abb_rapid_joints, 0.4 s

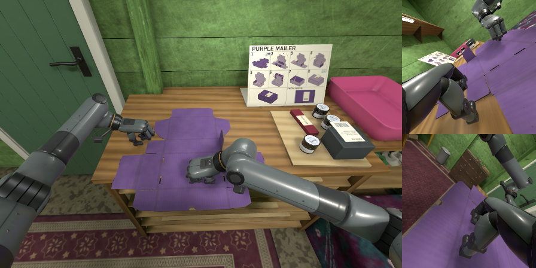R joints 31 46 -54 120 62 -50 -27, 460 15 15, 15 14 -98, 3 99 14, 11, tips 17 15 108, 25 42 64, 6 44 75, -13 40 67. L joints 44 41 -25 57 107 -78 -81, 642 220 24, 4 -34 -94, -12 93 -35, 11, tips 17 -15 108, 25 -42 64, 6 -44 75, -13 -40 67. Torso joints 623. Base. Head 0 45. Camera 133 0 581, 71 0 -71, 0 -100 0
T_ROB_R: MoveAbsJ [31.0,45.6,-53.8,119.7,62.5,-49.9,-27.0], vmax, fine, tool0;
T_ROB_R: g_MoveTo 11.4;
T_ROB_R: Set_thumb [17.1,15.1,107.8];
T_ROB_R: Set_index [24.7,41.9,64.2];
T_ROB_R: Set_middle [5.6,44.0,74.9];
T_ROB_R: Set_ring [-13.1,40.3,66.9];
T_ROB_L: MoveAbsJ [43.6,40.6,-25.5,57.1,107.1,-78.3,-80.7], vmax, fine, tool0;
T_ROB_L: g_MoveTo 11.1;
T_ROB_L: Set_thumb [17.4,-15.3,108.0];
T_ROB_L: Set_index [24.7,-42.0,64.1];
T_ROB_L: Set_middle [5.6,-43.7,74.9];
T_ROB_L: Set_ring [-13.1,-40.4,66.7];
Set_torso [623.0];
Set_base [0.0,0.0,0.0];
Set_head [0.1,45.0];

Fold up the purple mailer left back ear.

T_ROB_R: MoveAbsJ [30.7,45.3,-54.2,118.9,62.2,-49.3,-27.6], vmax, fine, tool0;
T_ROB_R: Set_thumb [17.2,15.1,107.8];
T_ROB_R: Set_index [24.3,41.4,64.6];
T_ROB_R: Set_middle [5.6,44.0,74.3];
T_ROB_R: Set_ring [-13.1,40.3,66.2];
T_ROB_L: MoveAbsJ [44.1,40.0,-25.7,55.7,106.7,-78.4,-81.4], vmax, fine, tool0;
T_ROB_L: g_MoveTo 10.8;
T_ROB_L: Set_thumb [17.2,-15.4,107.4];
T_ROB_L: Set_index [24.3,-41.5,64.6];
T_ROB_L: Set_middle [5.6,-43.7,75.0];
T_ROB_L: Set_ring [-13.1,-40.4,66.0];
Set_base [0.2,0.0,0.0];
